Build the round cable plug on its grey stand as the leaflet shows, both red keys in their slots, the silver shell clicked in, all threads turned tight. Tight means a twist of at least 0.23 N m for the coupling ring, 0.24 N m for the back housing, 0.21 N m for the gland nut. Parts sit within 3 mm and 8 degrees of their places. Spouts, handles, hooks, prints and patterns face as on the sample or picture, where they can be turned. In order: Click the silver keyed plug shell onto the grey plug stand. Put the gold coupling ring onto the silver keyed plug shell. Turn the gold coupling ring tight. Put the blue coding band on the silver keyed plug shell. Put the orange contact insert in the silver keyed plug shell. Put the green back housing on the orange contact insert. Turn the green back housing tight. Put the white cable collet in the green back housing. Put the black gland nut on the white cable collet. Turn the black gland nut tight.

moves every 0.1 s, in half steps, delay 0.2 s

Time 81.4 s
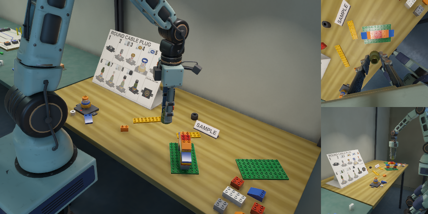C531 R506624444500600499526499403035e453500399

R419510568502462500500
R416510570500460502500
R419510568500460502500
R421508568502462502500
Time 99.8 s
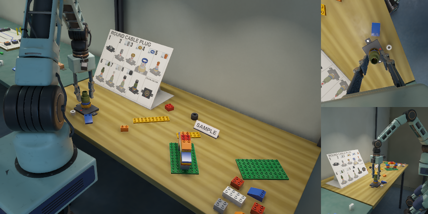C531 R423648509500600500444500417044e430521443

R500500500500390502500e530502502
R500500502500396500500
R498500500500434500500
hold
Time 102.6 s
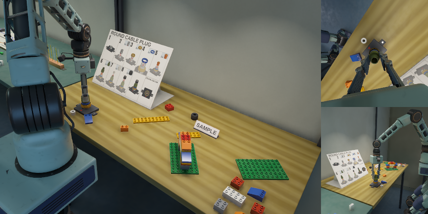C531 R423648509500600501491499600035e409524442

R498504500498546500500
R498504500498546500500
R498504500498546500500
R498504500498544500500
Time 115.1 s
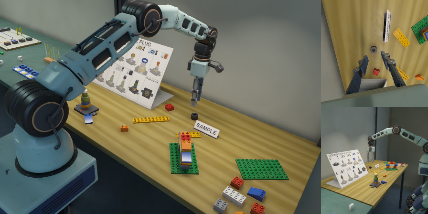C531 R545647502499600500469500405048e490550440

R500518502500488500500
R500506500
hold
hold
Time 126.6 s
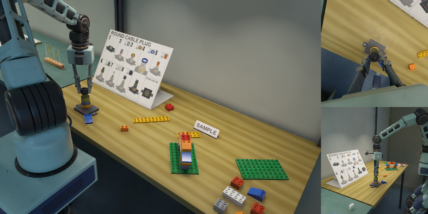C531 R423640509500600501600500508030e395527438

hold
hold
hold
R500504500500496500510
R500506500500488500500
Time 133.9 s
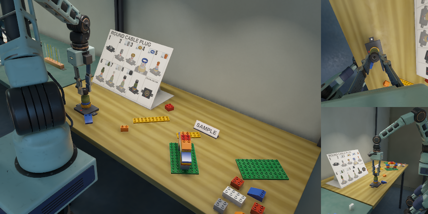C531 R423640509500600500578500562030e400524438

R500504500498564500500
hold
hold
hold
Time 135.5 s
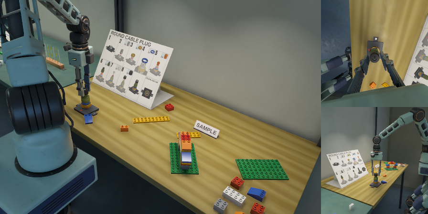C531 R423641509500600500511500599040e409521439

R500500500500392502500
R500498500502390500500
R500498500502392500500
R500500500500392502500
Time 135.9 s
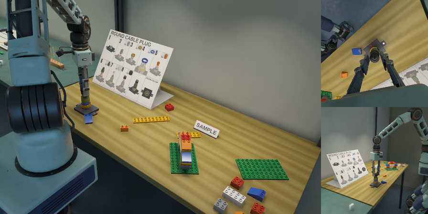C531 R423641509500600500434500575040e416519439

R500500500500392502500e526498501
R500500500500394500500
R498500498502390500500
R500500500502390500500
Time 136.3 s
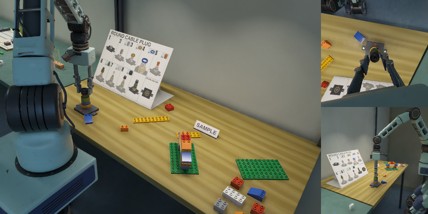C531 R423641509500600500400500505040e422518439

R502498500500394500500
R500500500500392500500
R500500500500392500500
R500500500500390500500
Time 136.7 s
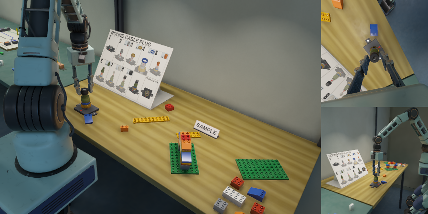C531 R423641509500600500429500430040e430517439

R500500500500390502500
R500500500500398502500
R500500500500438500500
R500500500500478500500
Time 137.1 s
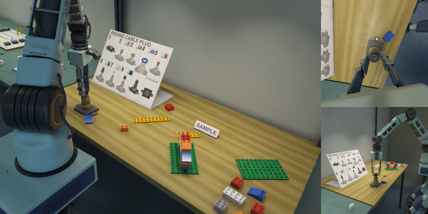C531 R423641509500600500501500400040e437518440

hold
R500500500
R498500500500502500483
R498500500500504500500
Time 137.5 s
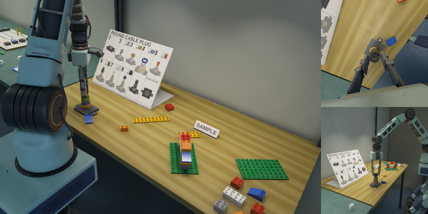C531 R423641509500600500510500401040e438518440

R500500500500510500500
R500500498500526500500
R500500498500546500500
R500500498500572500500
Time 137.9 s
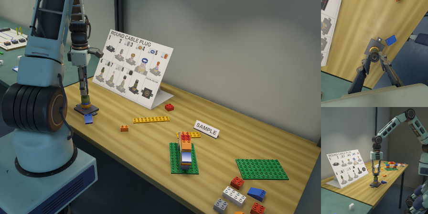C531 R423641509500600500501500400030e437518440

R500500498500590500504
R500500498498598500500e464498499
R500500498498600500500
R500502498498602498500
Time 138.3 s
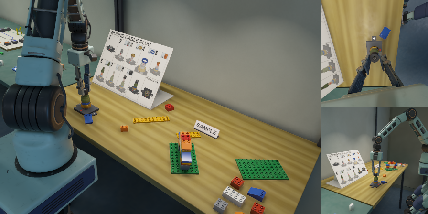C531 R423641509499600500443500418030e432517440

R500502498498600500500
R500502498498600500500
R500502498498600500500
R500502498498598500500
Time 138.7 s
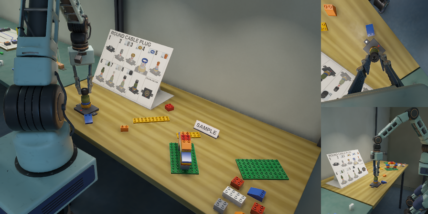C531 R423641509500600501402500480030e425517439

R500502498498602500500
R500502498498600500500
R498502498498600500500
R498502498498600502500
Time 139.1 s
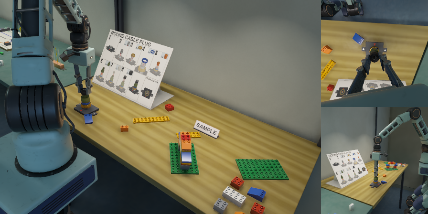C531 R423641509500600501415500552030e419518439

R498502498498598502500e465512504
R498502500496598501500
R498502500496596499500
R498502500498578500500
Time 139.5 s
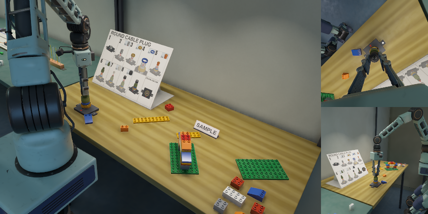C531 R423641509500600501473499596030e412520439

R498502500498556500500
R498502500498546500500
R498504500498546500500
R498504500498546500500
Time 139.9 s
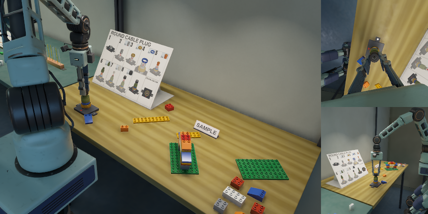C531 R423641509500600500521500598030e408521439

R500500500500492500500
hold
hold
hold
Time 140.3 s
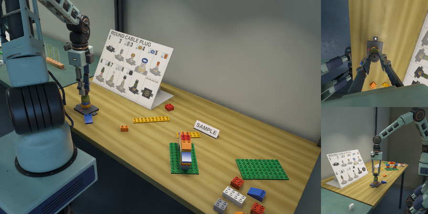C531 R423641509500600501527499596030e407521438

hold
R500500500500516500490
R500500502498536500500
R500500502498540500500
R500500502498534500500
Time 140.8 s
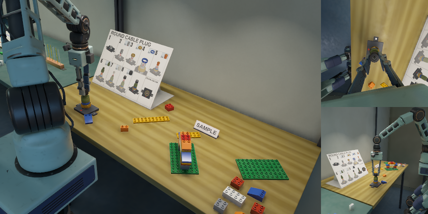C531 R423641509500600501534499594030e406521438

R500500502498522502500
hold
hold
R500500502500504502513
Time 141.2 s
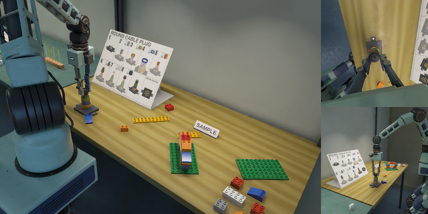C531 R423641509500600500550499587029e405522439

hold
R500500500498504500500
hold
R500500500
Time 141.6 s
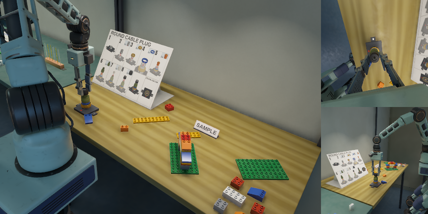C531 R423641510500600500551500586043e405522439

hold
hold
hold
R500486500500500500528
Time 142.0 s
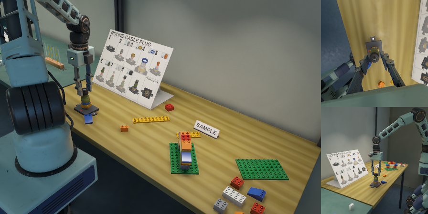C531 R423641509500600500552500585043e405522439

R500468500
R500446500
R500432500
R500428500
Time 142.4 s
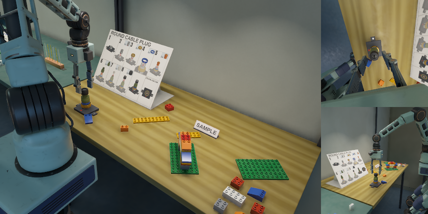C531 R423634509500600500552500585068e406520436

R500436500
R500450500
R500468500
R500484500
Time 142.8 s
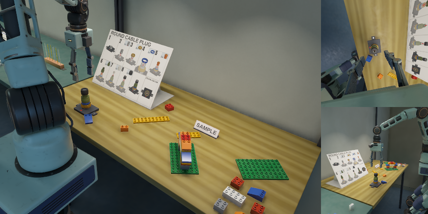C531 R423620509500600500552500585071e407515431

hold
hold
hold
hold
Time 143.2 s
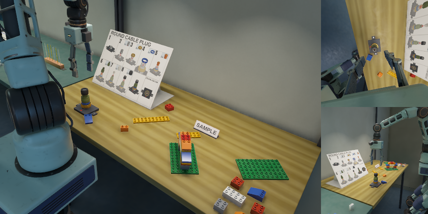C531 R423618509500600500552500585071e408514430

hold
hold
hold
hold
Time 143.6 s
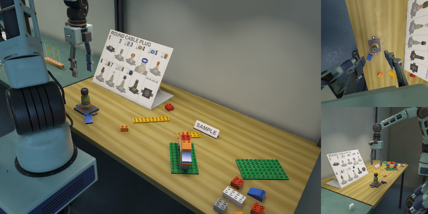C531 R423618509500600500552500585071e408514430

hold
hold
hold
hold
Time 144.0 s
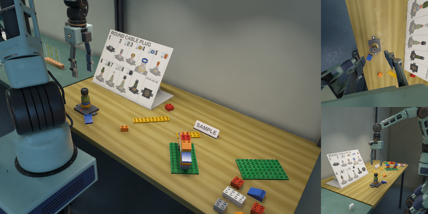C531 R423618509500600500552500585071e408514430

done
